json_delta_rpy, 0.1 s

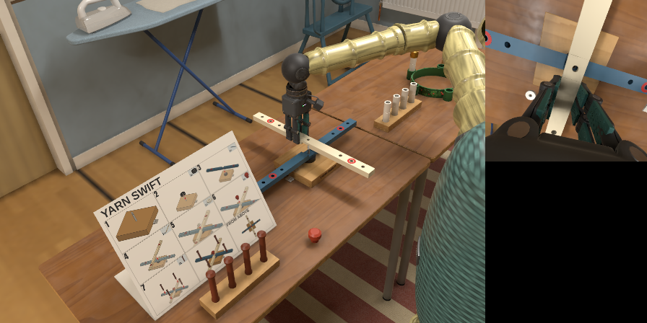R 573 -483 108, 0 -1 -100, 47 88 0, 29. Base. Camera 278 706 959, 30 -73 -61, -94 -32 -9

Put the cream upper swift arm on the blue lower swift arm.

{"arm": {"position": {"x": -0.1, "y": 0.2, "z": -1.2}, "grip": 0.00}}
